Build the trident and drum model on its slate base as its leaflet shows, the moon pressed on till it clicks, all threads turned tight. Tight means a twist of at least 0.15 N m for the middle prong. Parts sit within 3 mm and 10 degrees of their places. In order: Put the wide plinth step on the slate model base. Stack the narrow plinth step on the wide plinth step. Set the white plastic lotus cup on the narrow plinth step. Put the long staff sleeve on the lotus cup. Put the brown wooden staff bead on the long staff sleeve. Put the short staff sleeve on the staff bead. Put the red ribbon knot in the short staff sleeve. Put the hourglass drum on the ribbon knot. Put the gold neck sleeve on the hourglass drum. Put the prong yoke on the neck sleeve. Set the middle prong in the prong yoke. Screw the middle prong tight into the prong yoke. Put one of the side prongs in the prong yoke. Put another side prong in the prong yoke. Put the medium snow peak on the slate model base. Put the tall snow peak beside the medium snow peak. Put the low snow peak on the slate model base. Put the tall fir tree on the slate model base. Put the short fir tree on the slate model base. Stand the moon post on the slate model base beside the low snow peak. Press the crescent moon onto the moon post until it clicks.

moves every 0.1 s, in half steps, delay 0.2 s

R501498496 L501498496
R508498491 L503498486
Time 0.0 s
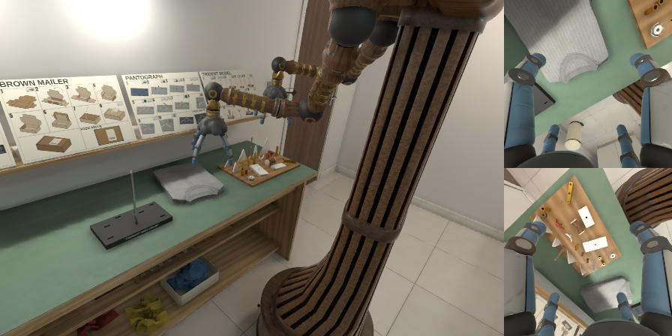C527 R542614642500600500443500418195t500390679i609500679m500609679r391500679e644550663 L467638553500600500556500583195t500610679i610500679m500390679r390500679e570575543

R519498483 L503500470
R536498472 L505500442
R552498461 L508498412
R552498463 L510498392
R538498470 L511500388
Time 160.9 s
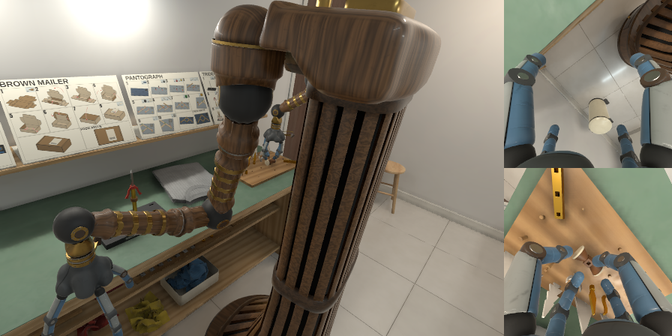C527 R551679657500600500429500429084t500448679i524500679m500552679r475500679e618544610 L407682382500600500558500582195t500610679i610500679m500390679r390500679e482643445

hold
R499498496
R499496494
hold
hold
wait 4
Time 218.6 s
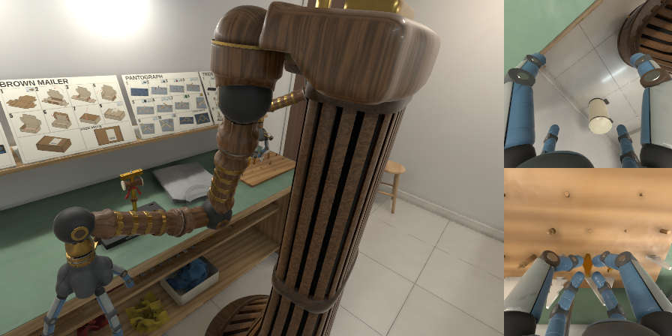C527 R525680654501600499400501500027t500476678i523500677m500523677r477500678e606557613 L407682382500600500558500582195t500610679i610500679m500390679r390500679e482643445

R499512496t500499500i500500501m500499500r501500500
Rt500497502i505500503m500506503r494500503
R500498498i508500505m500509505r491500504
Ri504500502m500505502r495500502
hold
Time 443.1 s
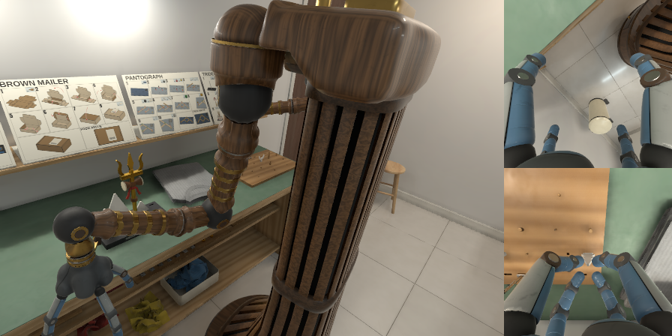C527 R496676625500600500400500499029t500476678i524500678m500524679r476500678e596580610 L407682382500600500558500582195t500610679i610500679m500390679r390500679e483643446

R501544496
R500538498
R500524498502500500500
R498512498
hold
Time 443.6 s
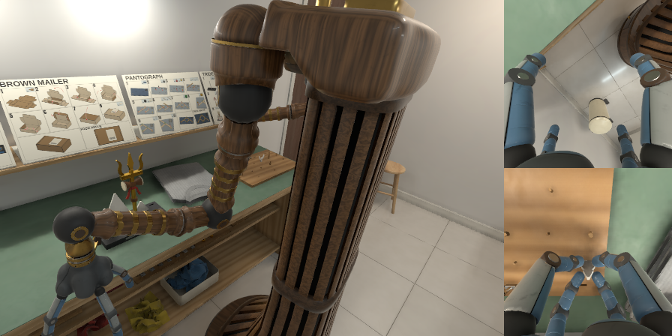C527 R496687625500600499400500500029t500476678i524500678m500524679r476500678e594585608 L407682382500600500558500582195t500610679i610500679m500390679r390500679e483643446

hold
hold
Rt500504500i496500500m500495500r504500500
hold
Rt500504500i496500500m500495500r504500500
Rt500504500i495500500m500495500r504500500
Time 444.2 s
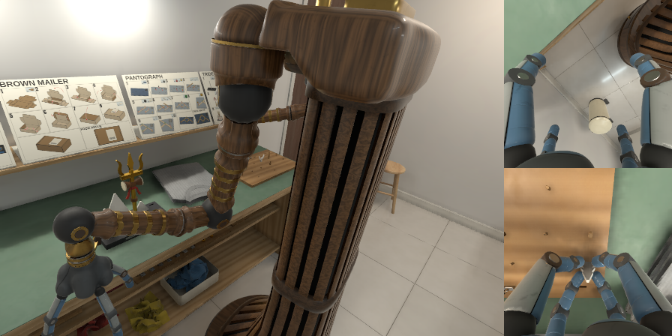C527 R495688625500600500400500500027t500477678i523500679m500524679r477500678e593586607 L407682382500600500558500582195t500610679i610500679m500390679r390500679e483643446

Rt500504500m500495500r504500500
Rt500504500i495500500m500495500r505500500
Rt500504500i495500500m500494499r505500500
Rt500500501i499500500m500499499r502500500
Rt500503498i493500496m500493496r506499496
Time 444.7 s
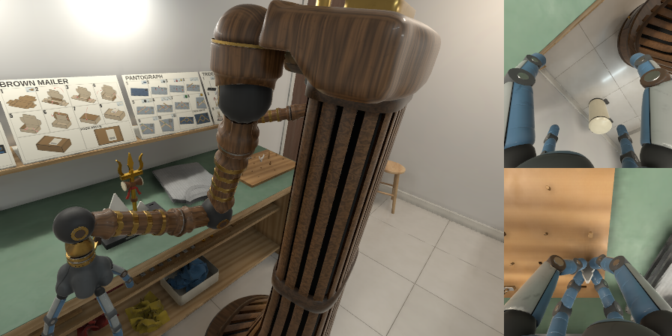C527 R495688625500600500400500500014t500483679i517500679m500516679r483500679e593586607 L407682382500600500558500582195t500610679i610500679m500390679r390500679e483643446

Rt500508495i487501492m501487492r512499492
Rt500512492i483501489m501482489r516499489
Ri486503491m502485491r514498491
Rt500510494r513497492
Ri488504493m503485492
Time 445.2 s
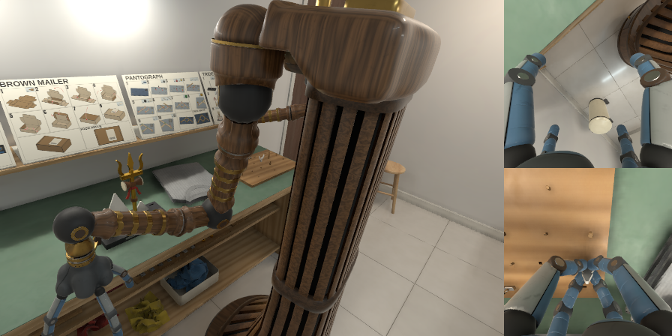C527 R495688625500600500400500500007t500486677i513498677m498513677r487502677e593586607 L407682382500600500558500582195t500610679i610500679m500390679r390500679e483643446

hold
hold
R501490496e497492506
R499480494i488505493r513496493e499486508
R491464482
R480450464
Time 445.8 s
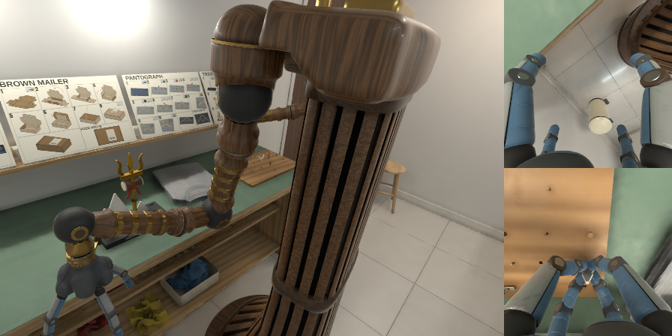C527 R495687625500600500400500500007t500486677i513498677m499513678r487501677e594586608 L407682382500600500558500582195t500610679i610500679m500390679r390500679e483643446

R466446441
R455452425i488506492m504485491r513495492
R447464413e451502511
R444472408e443506510
R444478406e438514505
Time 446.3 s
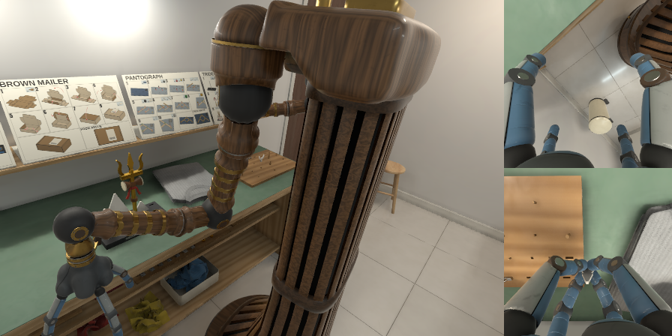C527 R487675611500600501400500500007t500486677i513498677m499513678r487501677e590583610 L407682382500600500558500582195t500610679i610500679m500390679r390500679e483643445

R444484406i488507493r513494492e433518500
R442488404e427522497
R442490404e424522494
R444494404e420524491
R442496404498498502500i488508493m505486491r513493492e419524487
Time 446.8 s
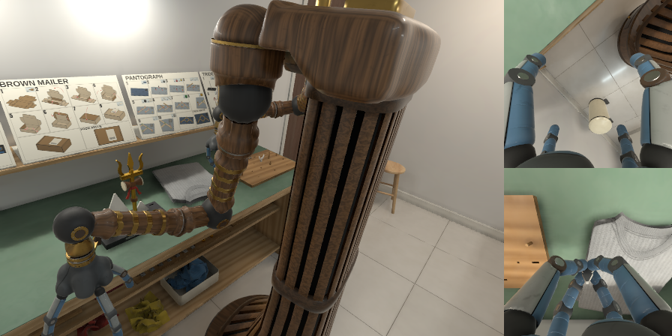C527 R472670585500600501400500500007t500486677i513498677m499512678r487501677e574587610 L407682382500600500558500582195t500610679i610500679m500390679r390500679e483643446

R442496406e416522482
R444498406
R444500404
R444500404
R444500404t499510494r513492493e407516465
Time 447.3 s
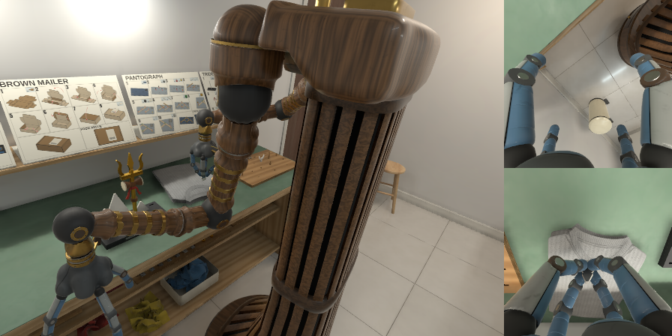C527 R456670560500600500400500499007t500486677i513498677m499513677r487501677e552593606 L407682382500600500558500582195t500610679i610500679m500390679r390500679e483643446

R444502406e408512461
R444504406e411514455
R444506406e414514449
R444508406t499511494i488509493m506486492r513491492e416512446
R446510407e419510442
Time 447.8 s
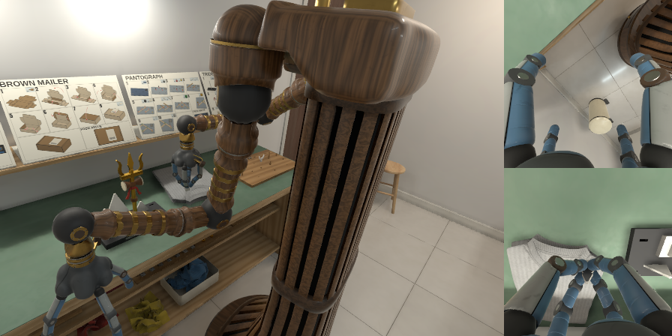C527 R440671534501600500400501499007t500486677i513498677m499513677r487501677e527598596 L407682381500600500558500582195t500610679i610500679m500390679r390500679e483643446

R447516411e424510439
R450520418e432510439
R460526432e447510445
R471526448
R483522468t499511493i488510493r513490492
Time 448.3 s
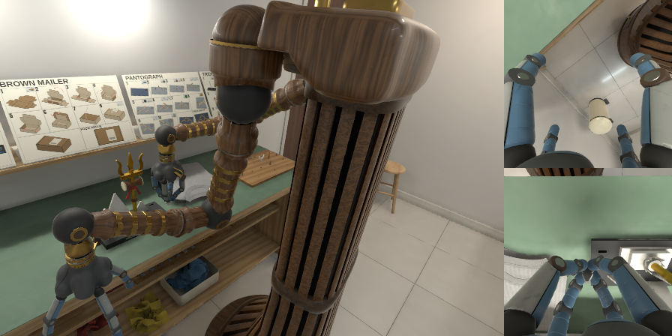C527 R426676510501600500400501499007t500486678i513499677m499513678r487501677e505600579 L407683381500600500558500582195t500610679i610500679m500390679r390500679e483643446

R491516484
R497508495
R500504500
hold
hold
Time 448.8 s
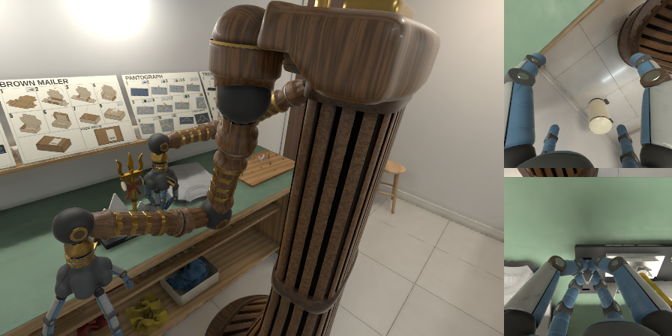C527 R421680503500600500400500499007t500486677i513499677m499513678r487501677e499602572 L407682381500600500558500582195t500610679i610500679m500390679r390500679e483643446

Rt499511493m507485491
hold
hold
hold
R504498503
R506498503
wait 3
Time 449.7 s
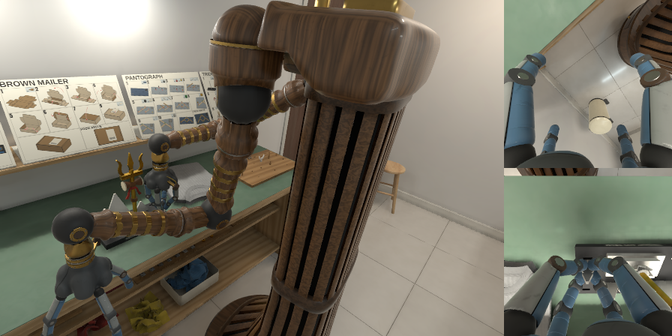C527 R422681503500600500400500499007t500486677i513499677m499513678r487501677e500602572 L407683381500600500558500582195t500610679i610500679m500390679r390500679e483643446

hold
hold
Rt499511493m508486491
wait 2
R502502500502500500500
R502506500
R504510499504500501500
R504516499504502501500
R502518498
